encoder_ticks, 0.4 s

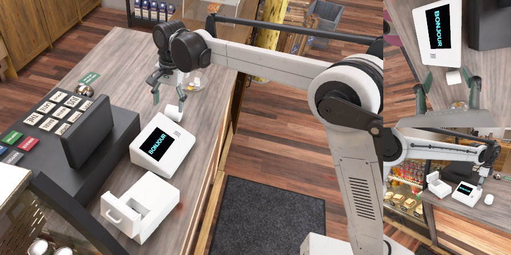R joints 33 36 106 2 91 -118, 669 -399 137, 0 4 -100, 100 -8 0, 77. Torso joints 348. Camera 415 350 820, 16 -69 -70, -96 -27 5
2419,2454,3249,2070,3086,703,77,348

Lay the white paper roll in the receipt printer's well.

2460,2530,3205,2049,3074,627,77,348
